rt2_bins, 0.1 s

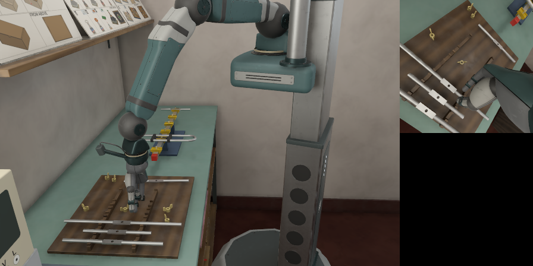R 280 543 74, -23 55 -80, 30 -74 -60, 8, tips 15 31 124, 16 63 126, 7 44 74. Base. Camera -258 1147 623, 43 -82 -39, -89 -46 -3

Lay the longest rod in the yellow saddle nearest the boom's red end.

0 128 129 122 128 128 128 234 128 128 128 128 128 128 128 128 128 128 128 128
